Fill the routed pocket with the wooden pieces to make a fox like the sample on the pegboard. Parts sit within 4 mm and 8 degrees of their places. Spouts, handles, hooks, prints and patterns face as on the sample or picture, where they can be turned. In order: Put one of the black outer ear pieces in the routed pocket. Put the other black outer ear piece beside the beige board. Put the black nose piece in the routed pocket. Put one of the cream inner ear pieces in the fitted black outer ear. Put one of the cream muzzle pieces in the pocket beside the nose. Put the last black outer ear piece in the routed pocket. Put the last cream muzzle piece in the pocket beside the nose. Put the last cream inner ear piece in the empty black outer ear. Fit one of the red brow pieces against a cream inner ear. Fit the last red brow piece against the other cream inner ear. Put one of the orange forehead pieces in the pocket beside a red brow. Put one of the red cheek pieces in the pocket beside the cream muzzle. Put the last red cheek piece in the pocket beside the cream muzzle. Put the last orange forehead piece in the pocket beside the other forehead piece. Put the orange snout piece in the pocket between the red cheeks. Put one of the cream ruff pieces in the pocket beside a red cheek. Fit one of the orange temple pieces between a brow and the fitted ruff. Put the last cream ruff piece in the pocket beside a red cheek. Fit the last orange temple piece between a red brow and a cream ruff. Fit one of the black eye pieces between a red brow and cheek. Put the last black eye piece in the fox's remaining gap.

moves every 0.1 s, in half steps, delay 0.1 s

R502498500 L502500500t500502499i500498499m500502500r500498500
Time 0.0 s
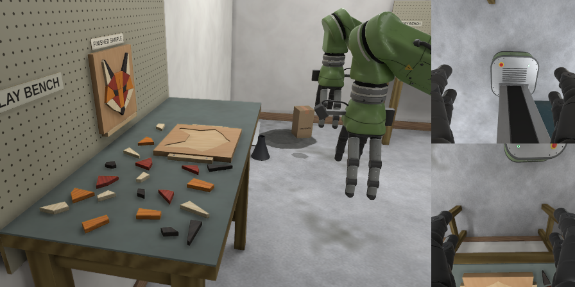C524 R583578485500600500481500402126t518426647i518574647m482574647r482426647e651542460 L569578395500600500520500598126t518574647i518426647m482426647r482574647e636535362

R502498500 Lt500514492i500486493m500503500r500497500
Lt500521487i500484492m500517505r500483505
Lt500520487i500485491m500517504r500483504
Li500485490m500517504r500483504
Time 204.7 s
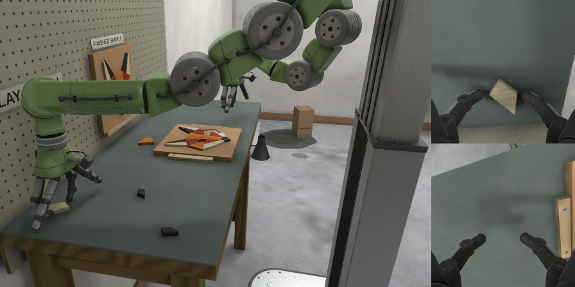C524 R518596566500600500456500410126t518397629i518604628m482531647r482467647e573553515 L414608410500600500470500405126t518603629i518396628m482465647r482535647e491535414

Lt500499500m500506500r500495500
Lt500499500i500498498m500505500
Lt500499501i500498498m500505500
Lt500498502i500498498m500505500r500495500
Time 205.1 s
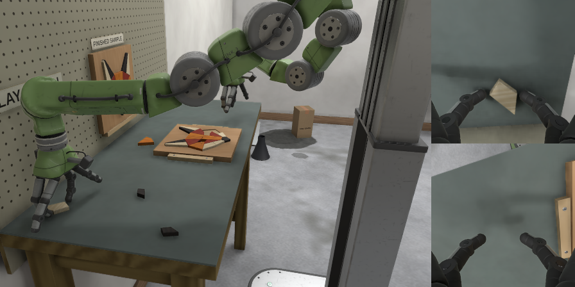C524 R518596566500600500456500410126t518397629i518604628m482531647r482467647e573553515 L414608410500600500470500405126t518602628i518395627m482469647r482531647e491535414

Lm500505500r500495500
Lt500499500m500505500
Lt500501500m500505500r500495500
Lt500499500m500505499
Lt500499500m500506499r500495500
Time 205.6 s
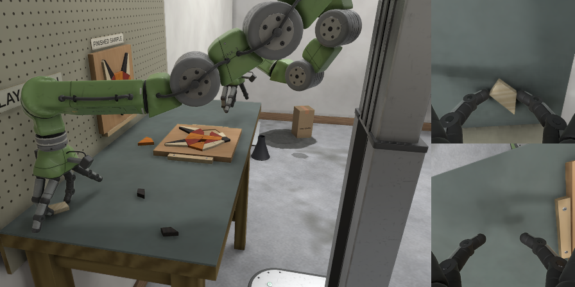C524 R518596566500600500456500410126t518397629i518604628m482531647r482467647e573553515 L414608410500600500470500405126t518602630i518394625m482474647r482527647e491535414

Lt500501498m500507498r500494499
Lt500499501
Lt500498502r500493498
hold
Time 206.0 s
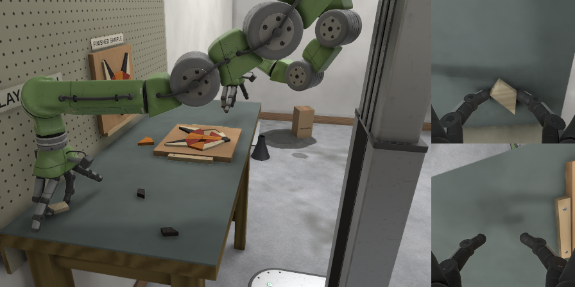C524 R518596566500600500456500410126t518397629i518604628m482531647r482467647e573553515 L414608410500600500470500405126t518601630i518393625m482475647r482527647e491535414

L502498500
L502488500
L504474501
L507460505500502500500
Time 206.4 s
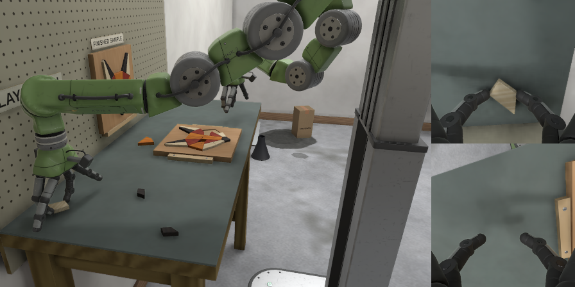C524 R518596566500600500456500410126t518397629i518604628m482531647r482467647e573553515 L414607410500600500470500405126t518598632i518393625m482474647r482526647e491535414

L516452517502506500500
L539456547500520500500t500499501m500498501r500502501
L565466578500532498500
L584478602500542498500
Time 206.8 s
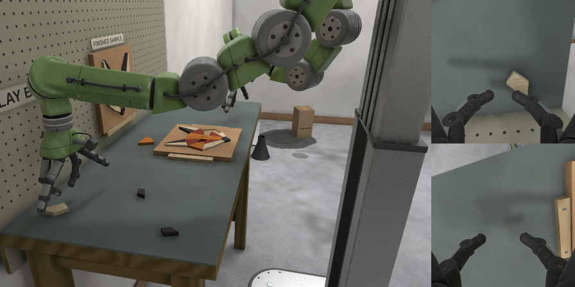C524 R518596566500600500456500410126t518397629i518604628m482531647r482467647e573553515 L419598416499600500461500408126t518598632i518393625m482479646r482521646e495537415

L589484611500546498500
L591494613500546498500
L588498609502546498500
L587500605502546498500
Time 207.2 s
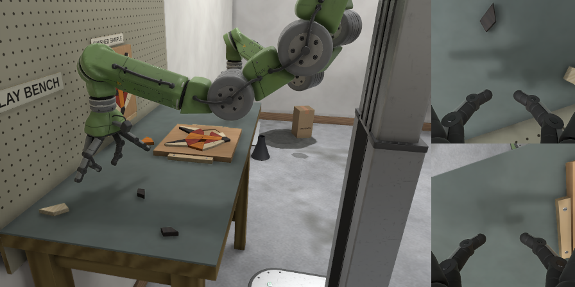C524 R518596567500600500456500410126t518397629i518604628m482531647r482467647e572553515 L436595439499600499435499424126t518597633i518393625m482478647r482523647e510545423

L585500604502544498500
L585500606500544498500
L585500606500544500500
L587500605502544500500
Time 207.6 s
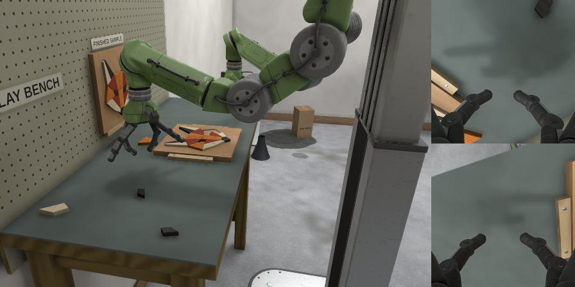C524 R518596566500600500456500410126t518397629i518604628m482531647r482467647e572553515 L453595460499600499415499448126t518597633i518393625m482477647r482523647e521549429

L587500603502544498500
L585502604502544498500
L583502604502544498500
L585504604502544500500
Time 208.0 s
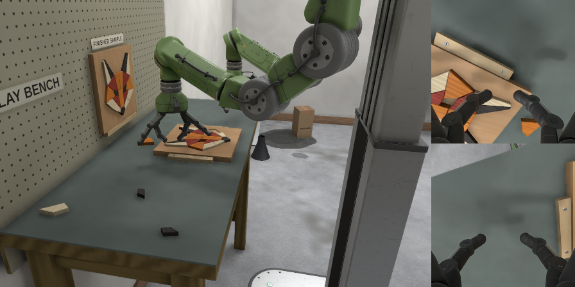C524 R518596567500600500456500410126t518397629i518604628m482531647r482467647e572553515 L471596482499600499403499477126t518597633i518393625m482477647r482523647e529550434

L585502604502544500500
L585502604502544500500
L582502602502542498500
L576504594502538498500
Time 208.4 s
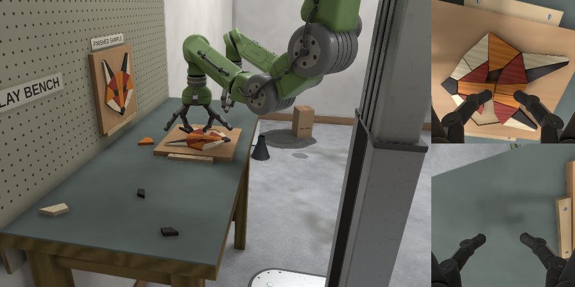C524 R518596567500600500456500410126t518397629i518604628m482531647r482467647e572553515 L488596504499600499400499508126t518597633i518393625m482477647r482523647e533549442

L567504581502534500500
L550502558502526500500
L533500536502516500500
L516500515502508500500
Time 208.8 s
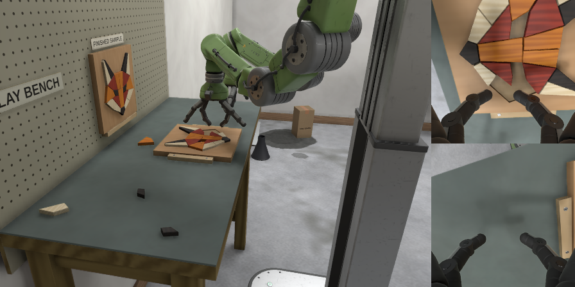C524 R518596567500600500456500410126t518397629i518604628m482531647r482467647e572553515 L500597519500600499404500529126t518597633i518393625m482477647r482523647e535547451

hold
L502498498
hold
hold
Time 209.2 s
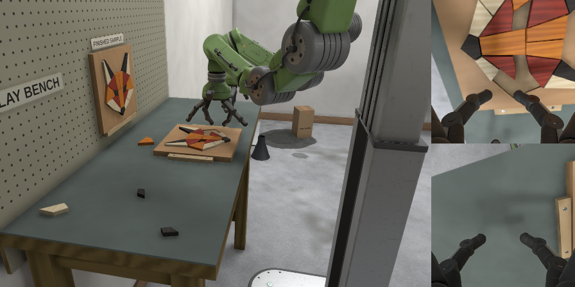C524 R518596567500600500456500410126t518397629i518604628m482531647r482467647e572553515 L501597520500600500405500531126t518597633i518393625m482477647r482523647e535547452

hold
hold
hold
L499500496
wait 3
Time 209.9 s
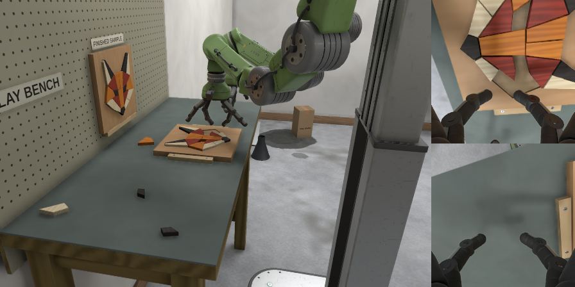C524 R518596567500600500456500410126t518397629i518604628m482531647r482467647e572553515 L501597520500600500405500531126t518597633i518393625m482477647r482523647e535547452

L490498484500494500500t500503497i500502502
L478498466500486500500
L458498442500478500500i500502502
L441500421500470500500t500500499i500502502
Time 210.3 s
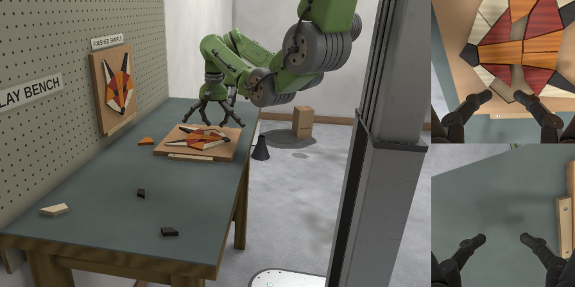C524 R518596567500600500456500410126t518397629i518604628m482531647r482467647e572553515 L498597516500600500403500525126t518600630i518395627m482477647r482523647e535548450

L429500405500462500500t500499501
L421500397500458500500t500498501i500501501
L419500393498458500500t500499501
L418500391498456500500
